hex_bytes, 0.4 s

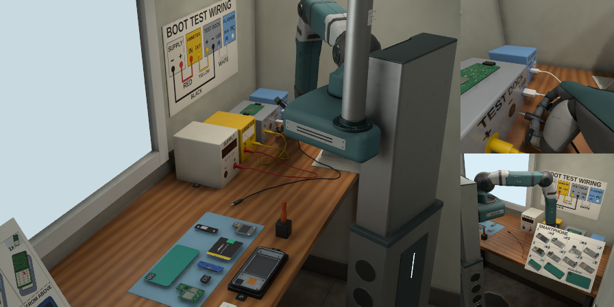R 157 911 1997, -55 79 27, 51 7 86, 1, tips 18 34 107, 19 55 109, 6 45 62. Base. Camera 1755, -2 45 89, 100 4 0

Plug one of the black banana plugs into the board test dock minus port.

8297FF84B7D689B867FFF800800800800800800800800800800800800
